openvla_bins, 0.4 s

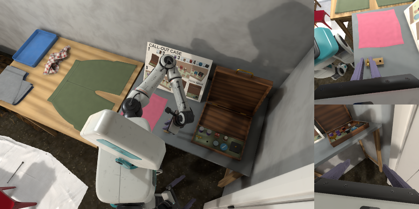R 171 471 1213, 68 -24 70, 41 91 -8, 128. L 52 129 1289, -35 25 90, 39 -84 39, 20. Base. Camera 2114, -8 -45 -89

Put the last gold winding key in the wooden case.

128 128 128 128 128 128 255 129 129 132 128 127 129 41 128 128 128
